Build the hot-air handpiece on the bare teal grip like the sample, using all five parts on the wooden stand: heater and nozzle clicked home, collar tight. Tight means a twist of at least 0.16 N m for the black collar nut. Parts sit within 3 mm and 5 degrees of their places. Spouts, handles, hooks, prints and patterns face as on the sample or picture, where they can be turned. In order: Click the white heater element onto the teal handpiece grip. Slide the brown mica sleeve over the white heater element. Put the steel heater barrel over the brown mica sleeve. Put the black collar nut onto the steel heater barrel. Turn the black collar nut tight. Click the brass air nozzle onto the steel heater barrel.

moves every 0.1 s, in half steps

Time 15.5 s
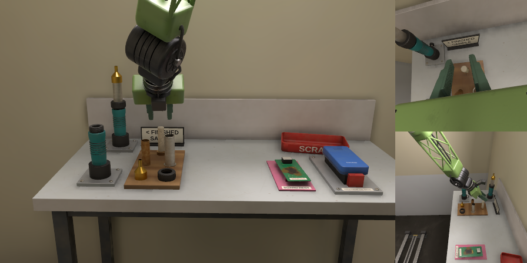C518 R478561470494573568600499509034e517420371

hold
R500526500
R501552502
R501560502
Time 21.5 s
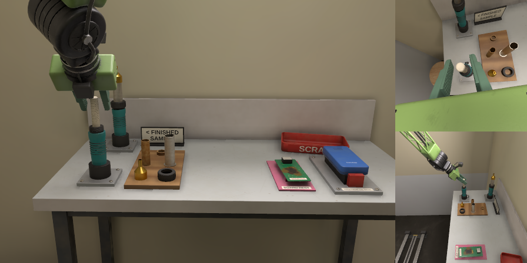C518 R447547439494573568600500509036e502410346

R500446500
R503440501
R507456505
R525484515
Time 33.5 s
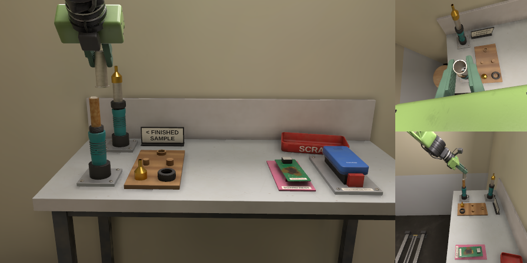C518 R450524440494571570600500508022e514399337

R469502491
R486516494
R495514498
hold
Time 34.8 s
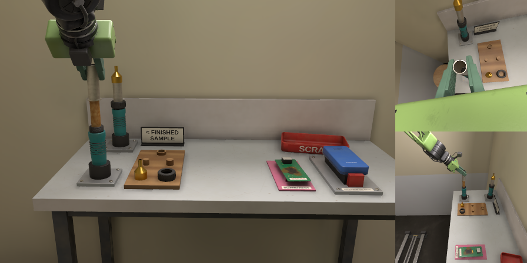C518 R448531439494571570600501508022e509402339

hold
hold
hold
R500520500
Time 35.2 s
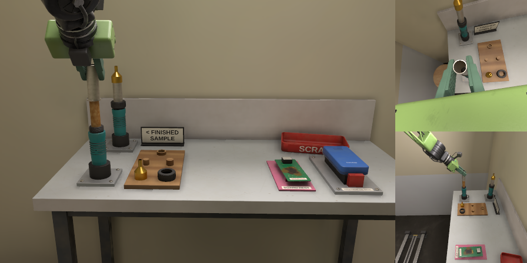C518 R447532439494571570600501508022e509402339

R500542500
R499554503
R500550500
R502542499
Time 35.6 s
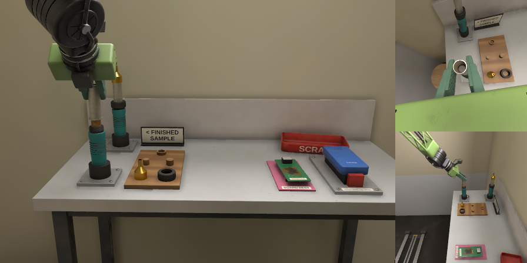C518 R447543439494571570600500508022e504407343

R500530500
R500514500
R500506500499500498522
R500504500
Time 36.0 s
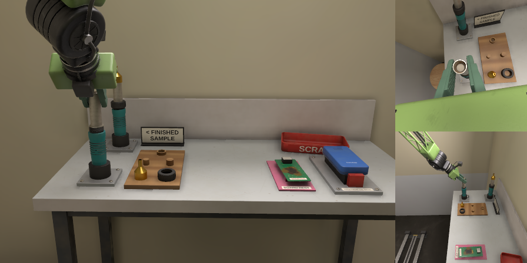C518 R447546439494571570600500508030e502409345

R500502500500500500500
hold
hold
hold
R500472500500500500506
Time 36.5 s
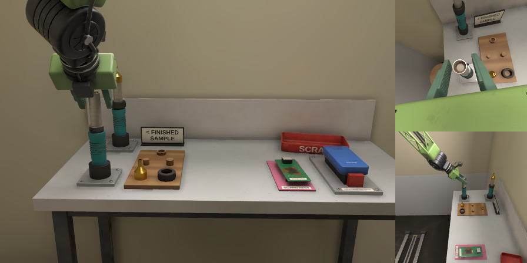C518 R447546439494571570600500509045e502409345

R500444500500498500500
R502434499499486503500
R504446498499472503500
R518464496496466502500
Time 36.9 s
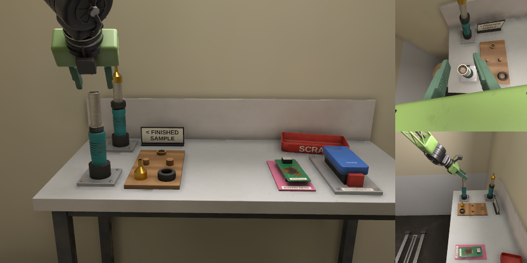C518 R447535439488571569599501516051e511402341

R531482491493464499500
R547508491489466496500
R557528488487468491500
R558542487483470488500
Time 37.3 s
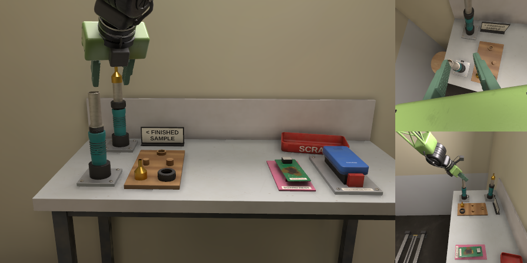C518 R456533437473575560591501541051e522397342

R554548487481472489500
R549552487480472487500
R548554488482472486500
R545554487481474485500
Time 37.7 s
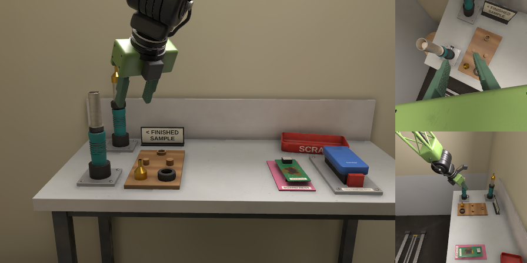C518 R468545434469586541579499562051e528399349

R543556488481474483500
R543560488480474481500
R538558491481476480500
R532554489483476479500
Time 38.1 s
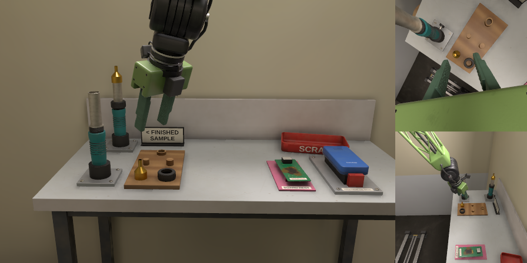C518 R477557431475594523565499576051e528404358

R529554491483476479500
R525552492483476479500
R522548491485476478500
R517542494487476477500
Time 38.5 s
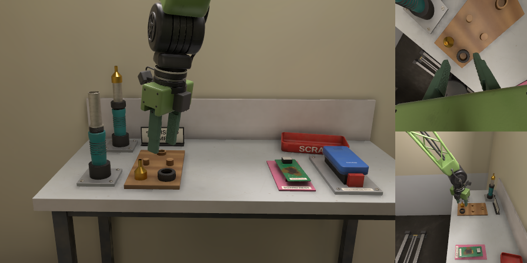C518 R483569429488599507550499587051e525412367

R513538496490476478500
R507536497492484484500
R503530496494492492500
R501518497
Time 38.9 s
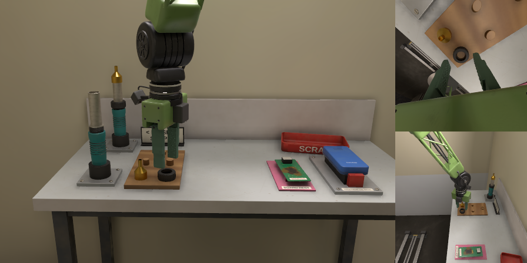C518 R485576429499600500539500592051e520418372

R500506500499500498500
hold
hold
R498516501
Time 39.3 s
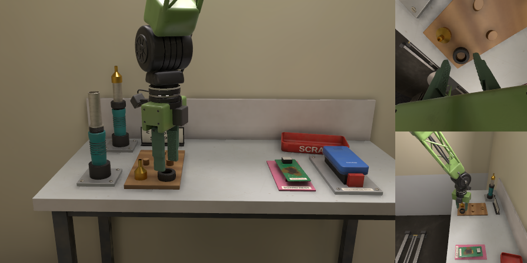C518 R485577429500600500539500592051e519419372

R498532501
R498536501
R500528500
R500514500
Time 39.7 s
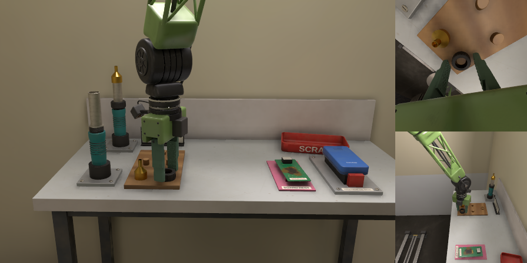C518 R485584429500600500539500592051e517423375

hold
hold
R500500500500500500479
hold
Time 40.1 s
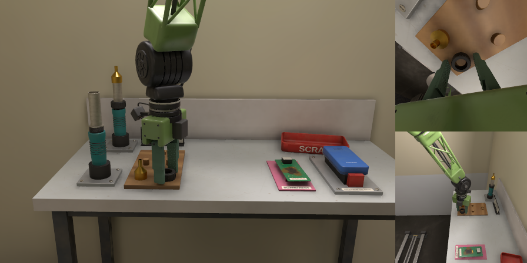C518 R485584429500600500539500592050e517423376

hold
hold
hold
hold
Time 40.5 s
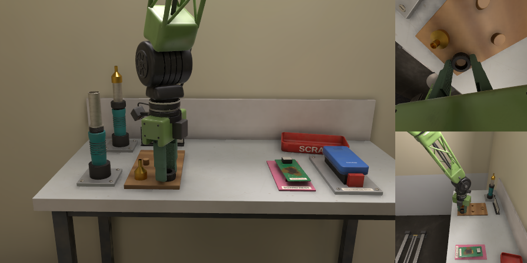C518 R485584429500600500539500592037e517423376

hold
R500500500500500500504
hold
hold
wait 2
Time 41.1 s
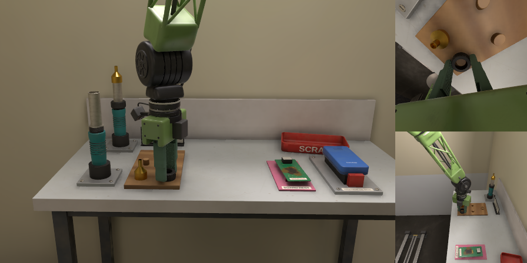C518 R485584429500600500539500592037e517423376

R500472500500498500500
R500444500500494500500
R497428499500482500500
R492428502500470500500
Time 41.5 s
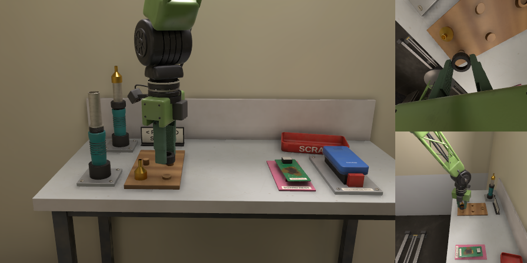C518 R484572429500600500529500596037e520417371

R486426502500464500500
R480428501500464500500
R473432504500464500500
R467434505500464500500
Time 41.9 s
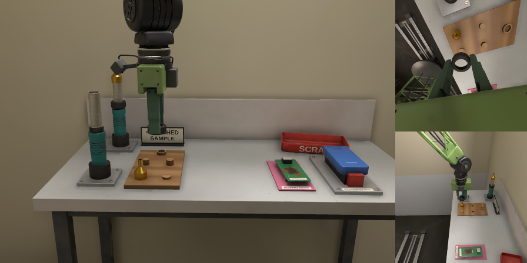C518 R479557429500600500502500600037e522410363

R462436505500464500500
R456442506500464500500
R450444507500464500500
R447448506500466500500
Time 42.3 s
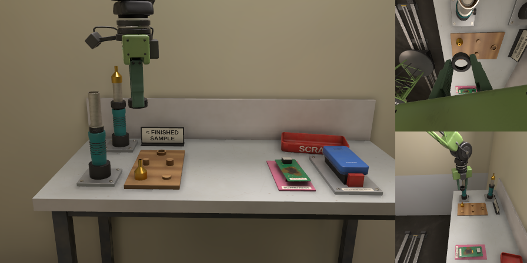C518 R469544431500600500475500597037e521407358

R443452506500466500500
R439458507500464500500
R439466507500464500500
R441472506500464500500
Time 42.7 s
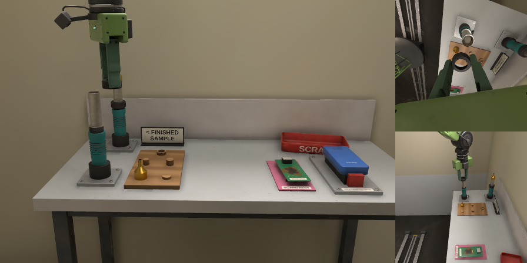C518 R456535432501600500449501586037e516408355

R447480506500464500500
R459492507500466500500
R473506504501472502500
R485512501501478502500
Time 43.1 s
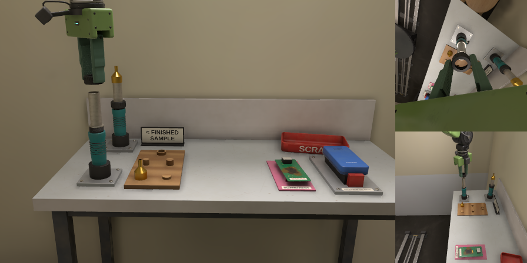C518 R448534433500600500431500572037e511411356

R496508500500488500500
R498504501
hold
hold
R501512502
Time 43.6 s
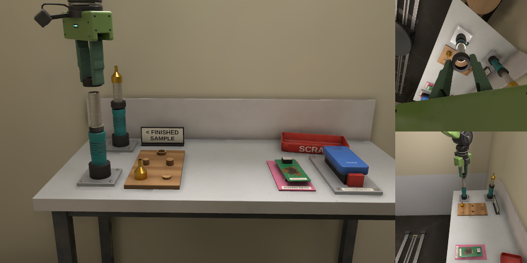C518 R448535433500600500428500570037e510411356

R500524500
R500528500
R502522499
R502520499
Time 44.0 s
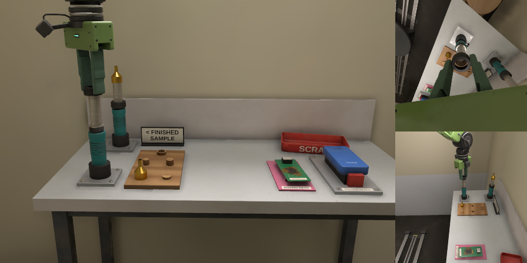C518 R448540433500600500428500570037e509413358

R500518500
R500512500
hold
hold
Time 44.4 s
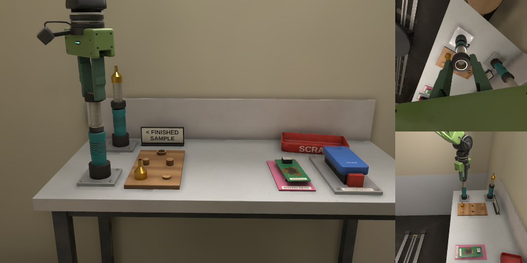C518 R448542433500600500428500570037e509414359

hold
R500516500500482500500
R500534500500466500500
R498544501500462500500
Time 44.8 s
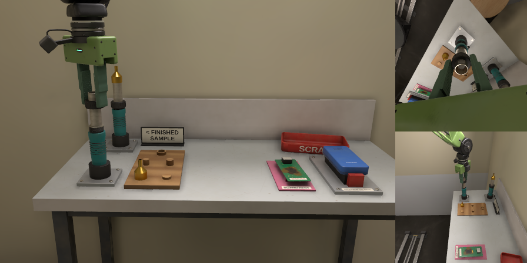C518 R448547433500600500418500557037e508416360

R498542501500462500500
R500542500500462500500
R500540500500464500500
R500528500500478500500
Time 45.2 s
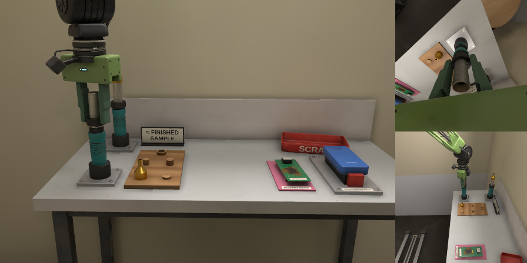C518 R448556433500600500406500533037e505420363

R500516500
R500508500
hold
hold
R500504500500534500500
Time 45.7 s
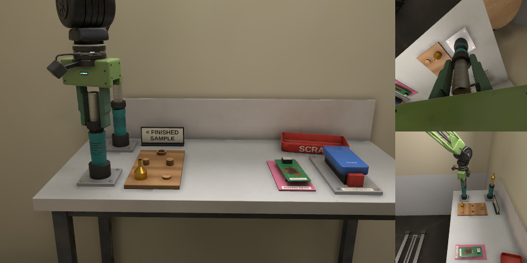C518 R448557433500600500405500532037e504420363

R500502500500568500500
R500502500498580501500
R501502502500582500500
R501502502500582500500
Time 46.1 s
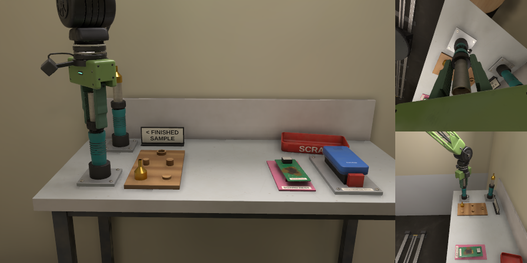C518 R448557433500600500436500577037e504421364

R501502502500582500500
R501502502500582500500
R501502502500582500500
R501502502500582500500
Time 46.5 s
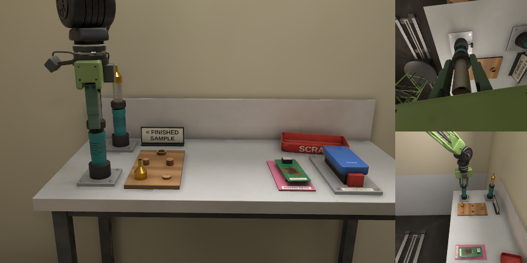C518 R448557433500600500492500600037e505421364

R501502502500582500500
R501502502500582500500
R501502502500578500500
R501502502500554500500
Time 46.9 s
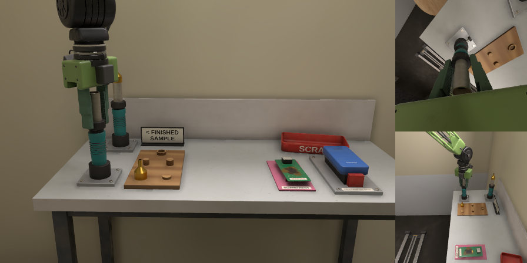C518 R448557433500600500544500590037e505421364

R501502502500530500510
R501502502500514500508
hold
hold
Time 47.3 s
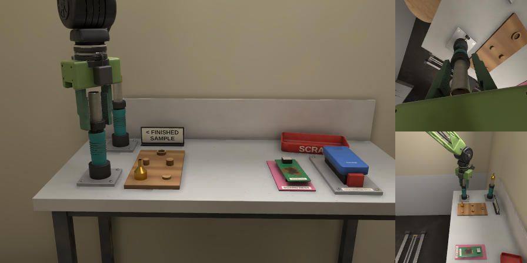C518 R448558433500600500562500578045e505421364

R499498498500494500500
R499498498500466500500
R500500500500436500500
R500500500500422500500
